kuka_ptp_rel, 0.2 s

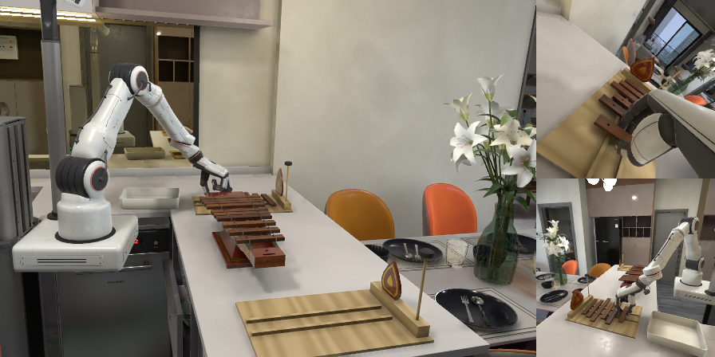R joints -63 33 99 -68 43 86, 448 544 36, 3 1 -100, 99 16 3, 19, tips 21 47 176, 33 88 178, 9 87 178, -14 57 88, -30 57 79. Torso joints 585. Base. Camera 444 -1320 589, 12 96 -24, 99 -11 5

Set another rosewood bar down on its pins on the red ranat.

PTP_REL {A1 0.23, A2 -3.11, A3 0.13, A4 2.44, A5 2.67, A6 -4.21}
GRIP(4.6)
SET_ring({ring_x 0.1, ring_y 1.0, ring_z -2.3})
SET_little({little_x -0.6, little_y 0.8, little_z -1.2})
